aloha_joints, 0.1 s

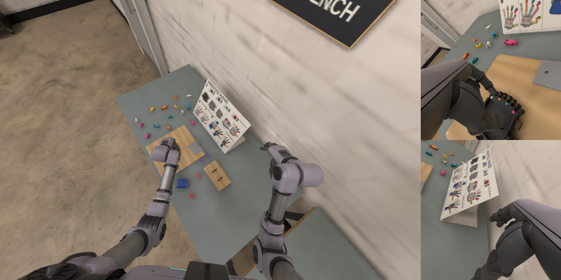R joints -2 -1 131 8 -94 -12, 420 -241 303, 0 0 -100, 97 25 0, 96, tips 15 -12 123, 26 105 124, 5 106 125, -16 106 122, -40 102 103. L joints 3 -2 81 -11 -48 16, 501 278 88, 0 0 -100, -98 -20 0, 21, tips 15 -21 124, 23 -71 125, 5 -44 74, -11 -40 66, -27 -38 60. Torso joints 705. Base. Camera 218 6 944, 39 4 -92, 11 -99 0
[0.058, -0.027, 1.406, -0.192, -0.839, 0.271, 0.22, 0.015, -0.021, 0.124, 0.023, -0.071, 0.125, 0.005, -0.044, 0.074, -0.011, -0.040, 0.066, -0.027, -0.038, 0.060, -0.031, -0.019, 2.291, 0.141, -1.634, -0.209, 1.00, 0.015, -0.012, 0.123, 0.026, 0.105, 0.124, 0.005, 0.106, 0.125, -0.016, 0.106, 0.122, -0.040, 0.102, 0.103, 0.705, 0.000, 0.000, 0.000]

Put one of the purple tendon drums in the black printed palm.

[0.057, -0.025, 1.409, -0.186, -0.838, 0.269, 0.22, 0.015, -0.021, 0.124, 0.023, -0.072, 0.125, 0.005, -0.044, 0.074, -0.011, -0.040, 0.067, -0.027, -0.038, 0.060, -0.029, -0.025, 2.290, 0.133, -1.636, -0.215, 1.00, 0.015, -0.012, 0.123, 0.026, 0.105, 0.124, 0.005, 0.106, 0.125, -0.016, 0.106, 0.122, -0.040, 0.102, 0.103, 0.705, -0.020, 0.034, -0.129]
